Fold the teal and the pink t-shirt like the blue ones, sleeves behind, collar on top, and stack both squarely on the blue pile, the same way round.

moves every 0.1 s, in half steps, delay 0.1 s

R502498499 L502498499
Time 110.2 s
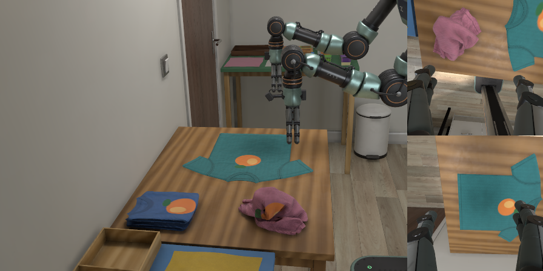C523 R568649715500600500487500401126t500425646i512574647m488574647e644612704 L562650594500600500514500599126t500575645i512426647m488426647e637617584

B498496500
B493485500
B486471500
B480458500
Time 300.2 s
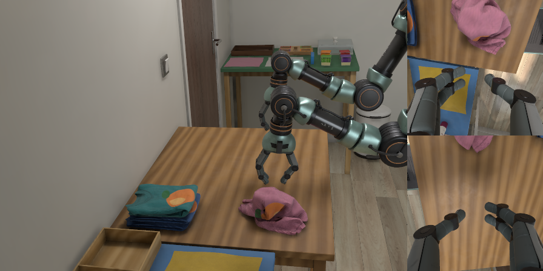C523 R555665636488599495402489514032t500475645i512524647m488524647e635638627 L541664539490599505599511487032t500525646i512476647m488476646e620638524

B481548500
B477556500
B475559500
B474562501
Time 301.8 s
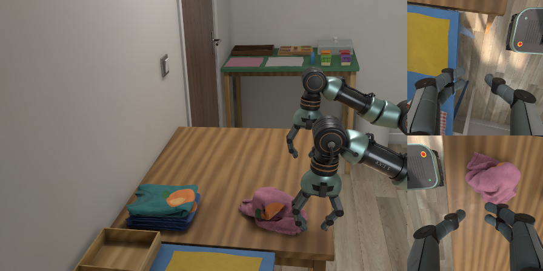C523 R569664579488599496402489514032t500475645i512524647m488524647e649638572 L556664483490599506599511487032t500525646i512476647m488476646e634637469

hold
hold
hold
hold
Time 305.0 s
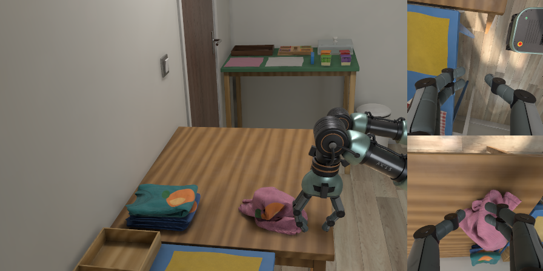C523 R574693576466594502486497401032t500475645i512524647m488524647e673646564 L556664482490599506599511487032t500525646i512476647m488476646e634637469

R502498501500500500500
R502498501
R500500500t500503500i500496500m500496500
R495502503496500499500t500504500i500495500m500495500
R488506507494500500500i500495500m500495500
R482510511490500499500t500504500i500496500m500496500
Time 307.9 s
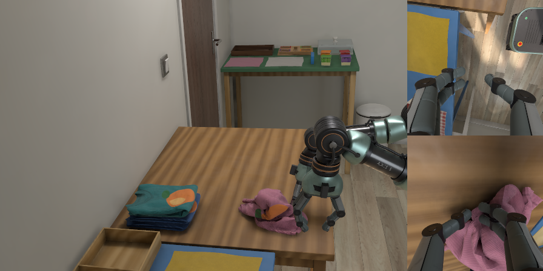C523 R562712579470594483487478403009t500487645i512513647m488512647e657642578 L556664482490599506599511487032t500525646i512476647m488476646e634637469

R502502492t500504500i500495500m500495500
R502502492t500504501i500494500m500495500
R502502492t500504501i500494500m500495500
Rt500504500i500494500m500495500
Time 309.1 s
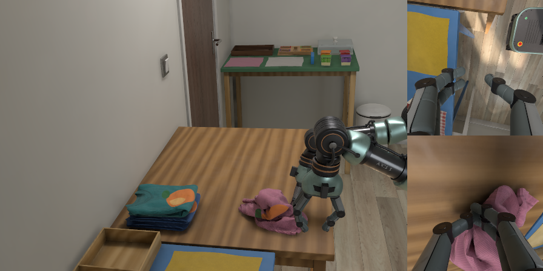C523 R562712577470594482487477404000t500500644i512500646m488499646e657642577 L556664482490599506599511487032t500525646i512476647m488476646e634637469

hold
R506496508
R507492511
R508484515t500518489i500484491m500486492
R509478519t500512494i500489495m500491496
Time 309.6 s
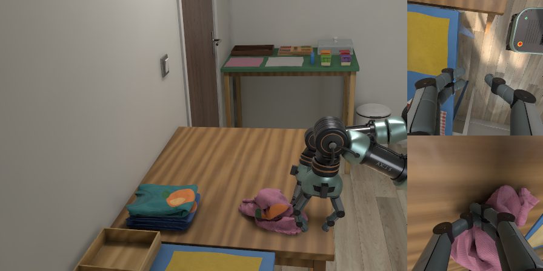C523 R562711579470594482487478403000t500500644i512500646m488499646e658642578 L556664482490599506599511487032t500525646i512476647m488476646e634637469

R511476524t500508496i500492497m500494497
R512476529t500511494i500490495m500492496
R510478530498502499500t500514492i500487493m500489494
R509478532498504499500t500516491i500485492m500487493
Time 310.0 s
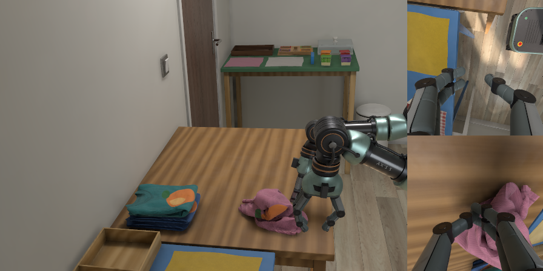C523 R564707584470594482486477404000t500499645i512501647m488500646e660642582 L556664482490599506599511487032t500525646i512476647m488476646e634637469

R509482532497508497500t500518489i500484491m500486492
R509484534497510495500t500496501i500504500m500504501
R508484536497512495500i500504500
R507486533495512494500t500495501m500504501
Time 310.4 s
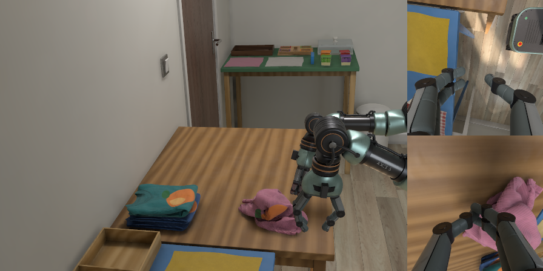C523 R565704591472594482481476405000t500498645i512502647m488501646e661642586 L556664482490599506599511487032t500525646i512476647m488476646e634637469

R507488531495510496500i500502500m500503500
R506490529497510497500t500497500
R507494525499508498500t500498500
R505494518499506498500t500499500i500501500m500502500
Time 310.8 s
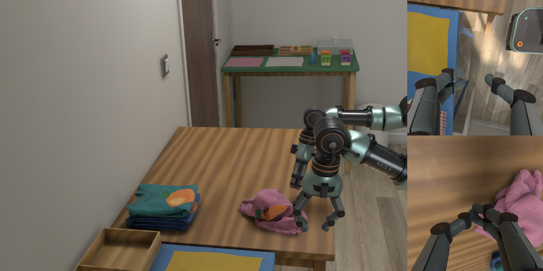C523 R566702597473594482473474407000t500497644i512503646m488502646e661641592 L556664483490599506599511487032t500525646i512476647m488476646e634637469

Rt500499500i500501500m500501500
Ri500501500
Rt500499500
Rm500502501
hold
R502498501t500498500
R502498494499500502500
R500500485501502504500
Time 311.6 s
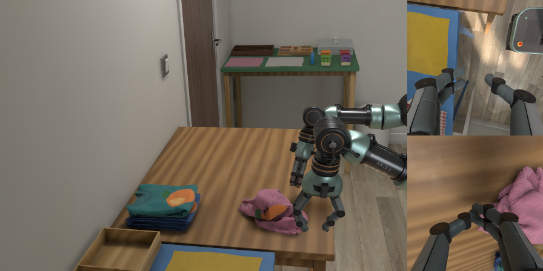C523 R567702599473595482471474408000t500497643i512503646m488502645e661640593 L556664482490599506599511487032t500525646i512476647m488476646e634637469

R499502475502502509500m500503501
R498504466503502511500t500498500i500502501
R494508457502502515500
R494514452503504518500
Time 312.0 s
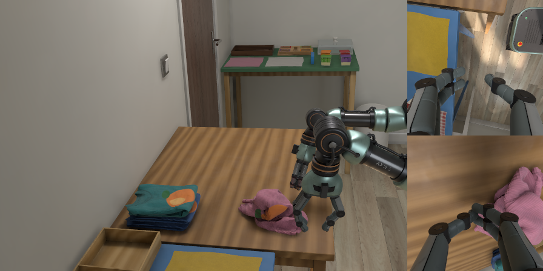C523 R566703594467593483471473408000t500496643i512503645m488502645e664643588 L556664482490599506599511487032t500525646i512476647m488476646e634637469

R492520452502506520500
R490524455502506520500
R489526461502504515500
R486528471
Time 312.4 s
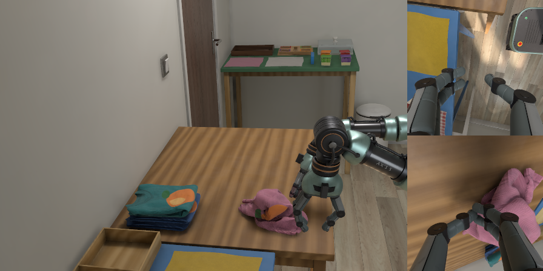C523 R563707584454588486472470409000t500495643i512504646m488505646e668645580 L556664482490599506599511487032t500525646i512476647m488476646e634637469

R485526479501500502500
R488522486t500510497i500490497m500491497
R493514489t500518491i500483493m500484493
Rt500522489i500481491m500481491
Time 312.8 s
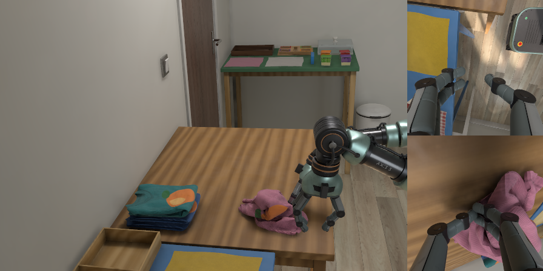C523 R560712580452587486472470409000t500497643i512502646m488503646e665645577 L556664482490599506599511487032t500525646i512476647m488476646e634637469

Ri500482491
hold
Rt500519489m500483491
hold
Rt500519489i500482491
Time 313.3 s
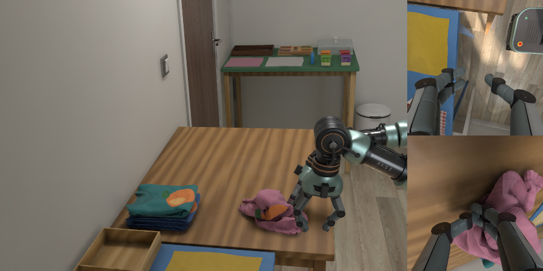C523 R560712580452587486472470409000t500499643i512501646m488501646e665645577 L556664482490599506599511487032t500525646i512476647m488476646e634637469

R504504501
R505504506t500520489m500482491
R505504510
R507504517
R510506522i500481490
R511506526t500519488
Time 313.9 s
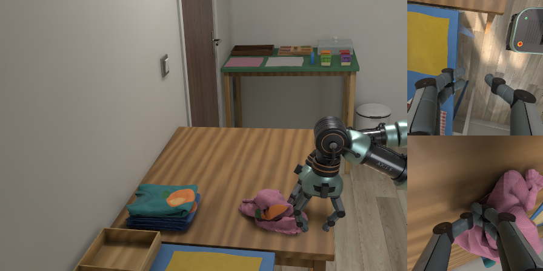C523 R560712582452587486472470409000t500500644i512502647m488502647e666645579 L556664482490599506599511487032t500525646i512476647m488476646e634637469

R513506527
R514506529
R516506530
R517506528
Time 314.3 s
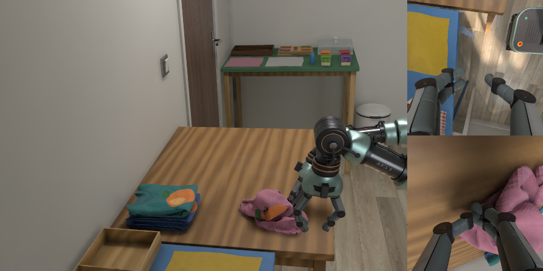C523 R562712586452587486472470409000t500500644i512502647m488501647e667645583 L556664482490599506599511487032t500525646i512476647m488476646e634637469

R517506528
R515506527
R517506528t500495502i500502500m500503500
R515506527t500494501i500503500
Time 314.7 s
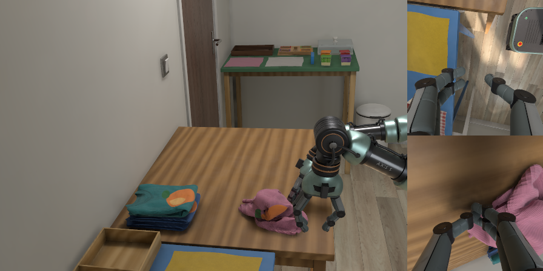C523 R564712592452587486472470409000t500500644i512502647m488502647e668644586 L556664482490599506599511487032t500525646i512476647m488476646e634637469

R515506526t500494501m500503500
R513504521
R512504516t500500499i500495498m500499499
Rt500505498i500492497m500496498
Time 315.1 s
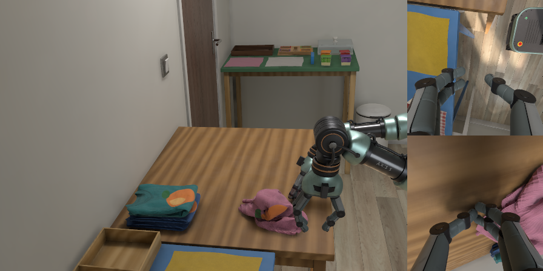C523 R565712596452587486472470409000t500495645i512508648m488505647e670644589 L556664482490599506599511487032t500525646i512476647m488476646e634637469

R507504504t500513493i500485493m500489495
Rt500516492i500483492m500487494
Rt500508496i500489495m500492496
Rt500503499i500494498m500496499
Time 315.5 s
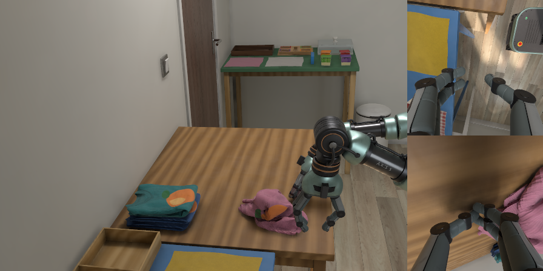C523 R565712596452587486472470409000t500499643i512504646m488503646e670644589 L556664482490599506599511487032t500525646i512476647m488476646e634637469

R507496506497504497500t500494501i500503500m500505501
R507486511493510496500t500478502i500515501m500515501
R504472514487516494500t500467502i500527501m500529501
R504462514484522491500t500472501i500531500m500532500
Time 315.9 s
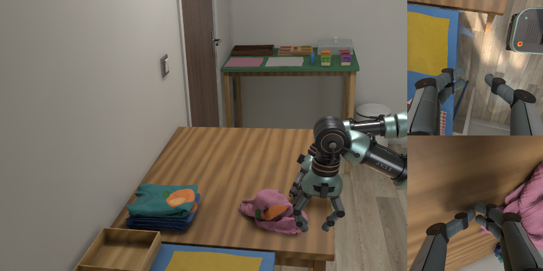C523 R566710598454587485465466412018t500480645i512516647m488516647e670644591 L556664483490599506599511487032t500525646i512476647m488476646e634637469

R502462513482526490500t500479500i500522500m500522500
R503468511480528490500t500490499i500512499m500512499
R500474506481530488500t500495500
R499480504483530488500
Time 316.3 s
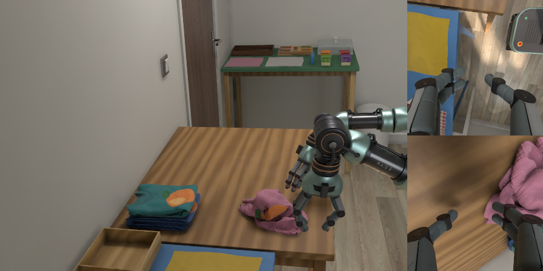C523 R566704601457589482446459426060t500461645i512537647m488538647e669643595 L556664482490599506599511487032t500525646i512476647m488476646e634637469

R495482503483532488500
R495484503483532488500t500501500
R493484504483532487500
R491486503483532488500
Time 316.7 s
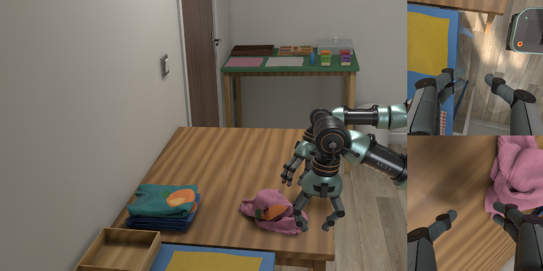C523 R565701602461590480427457446061t500461645i512538647m488539647e666641596 L556664482490599506599511487032t500525646i512476647m488476646e634637469

R489488503483532488500
R487488502483532488500
R482488503483532487500
R482490503483532488500
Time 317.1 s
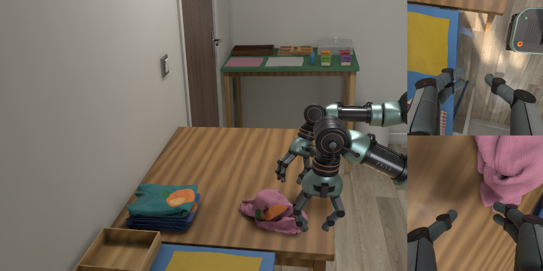C523 R562699602464591478414459470060t500461645i512538647m488539647e660639597 L556664482490599506599511487032t500525646i512476647m488476646e634637469

R480492502485532489500
R480492504485532489500m500499500
R476490503483532488500
R476494503483532488500
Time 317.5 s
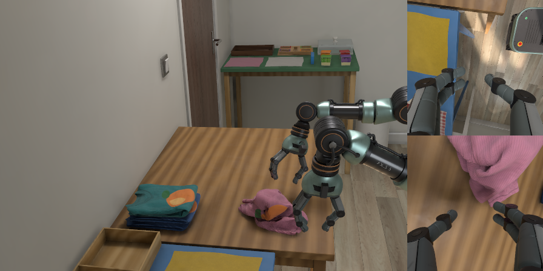C523 R557697603467591475407465496060t500461645i512538647m488538647e654636598 L556664482490599506599511487032t500525646i512476647m488476646e634637469

R476496503485530489500
R476496503486526490500
R480496502488522492500
R487496502491516495500
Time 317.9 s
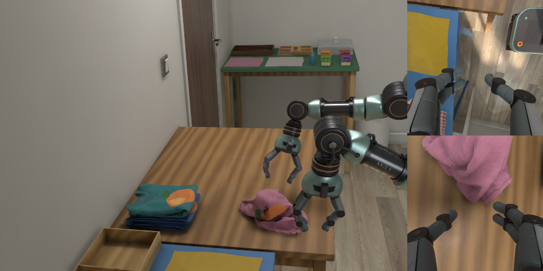C523 R552697604468590471405473518060t500461645i512538647m488538647e646632598 L556664482490599506599511487032t500525646i512476647m488476646e634637469

R496496501497510497500
R500496500
R502498499500500500500
R502498499
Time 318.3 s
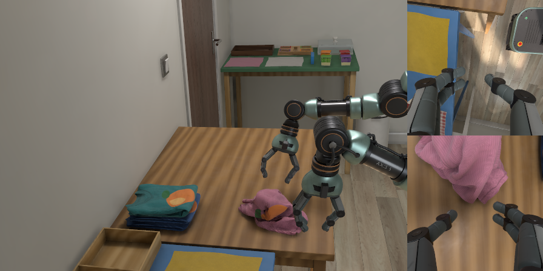C523 R551697604469590471406474522060t500461645i512538647m488538647e645631598 L556664482490599506599511487032t500525646i512476647m488476646e634637469

hold
R501498498t500503500i500497500m500496500
R497502495t500505500
R492506491502498501500t500502500m500498500
R487510488t500505499i500496499m500496499
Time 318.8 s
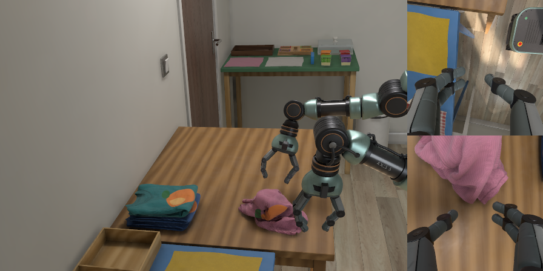C523 R550698604469590471406474522055t500464645i512536647m488535647e644630598 L556664483490599506599511487032t500525646i512476647m488476646e634637469

R484516485504498501500t500501500i500498500m500499500
R483520480504498501500i500499500
R484524476506498500500
R486526477t500499500
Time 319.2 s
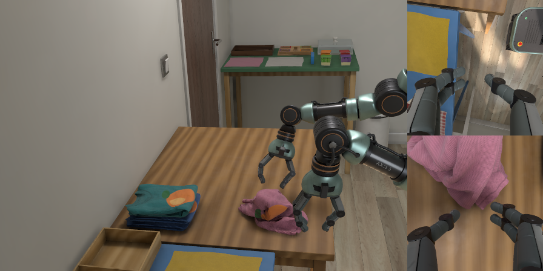C523 R547701601469591472406474520051t500466645i512534646m488534647e640628595 L556664482490599506599511487032t500525646i512476647m488476646e634637469

R491528474504498501500
R496526478502498501500
R498524479
R498518485
